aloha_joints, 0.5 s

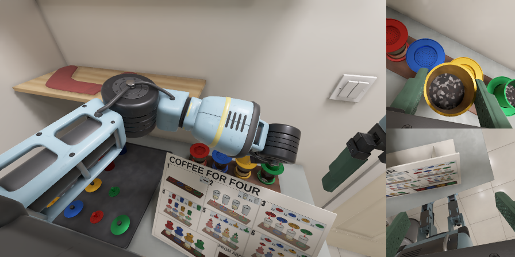R joints 129 50 -77 128 -57 104 -88, 300 -198 414, 0 0 -100, -14 -99 0, 110. L joints 111 -3 -105 85 -121 87 108, 536 -56 221, 62 18 -77, 27 -96 -1, 57. Torso joints 486. Base. Head 15 40. Camera 136 22 619, 74 20 -64, 26 -97 0
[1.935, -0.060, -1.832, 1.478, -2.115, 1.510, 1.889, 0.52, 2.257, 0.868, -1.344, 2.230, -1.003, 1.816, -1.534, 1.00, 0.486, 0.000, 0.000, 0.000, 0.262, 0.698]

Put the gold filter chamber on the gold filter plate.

[1.804, -0.206, -1.889, 1.160, -2.179, 1.379, 1.802, 0.43, 2.256, 0.868, -1.344, 2.230, -1.003, 1.816, -1.534, 1.00, 0.486, 0.000, 0.000, 0.000, 0.259, 0.698]
